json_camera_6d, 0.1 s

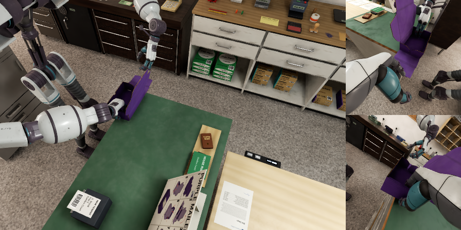R -301 1 1251, 1 49 87, 37 -81 45, 4, tips 22 43 153, 30 68 154, 5 69 154. L -208 -339 1434, -62 39 68, -31 -92 24, 57, tips 22 -14 153, 29 -92 155, 6 -92 154. Base. Camera 1879, 3 -59 -81
{"right": {"position": [-0.301, 0.001, 1.251], "rotation": [-0.930, -0.315, 0.190, 0.367, -0.814, 0.450], "gripper": 0.004, "thumb": [0.022, 0.043, 0.153], "index": [0.030, 0.068, 0.154], "middle": [0.005, 0.069, 0.154]}, "left": {"position": [-0.208, -0.339, 1.434], "rotation": [-0.717, 0.066, -0.694, -0.313, -0.920, 0.236], "gripper": 0.057, "thumb": [0.022, -0.014, 0.153], "index": [0.029, -0.092, 0.155], "middle": [0.006, -0.092, 0.154]}, "base": [0.000, 0.000, 0.000]}

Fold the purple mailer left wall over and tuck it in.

{"right": {"position": [-0.301, 0.002, 1.256], "rotation": [-0.930, -0.315, 0.189, 0.366, -0.818, 0.444], "gripper": 0.000, "thumb": [0.023, 0.059, 0.148], "index": [0.030, 0.058, 0.151], "middle": [0.006, 0.064, 0.152]}, "left": {"position": [-0.208, -0.339, 1.456], "rotation": [-0.591, 0.107, -0.800, -0.378, -0.912, 0.158], "gripper": 0.046, "thumb": [0.022, -0.025, 0.154], "index": [0.029, -0.089, 0.155], "middle": [0.006, -0.089, 0.154]}, "base": [0.000, 0.000, 0.000]}
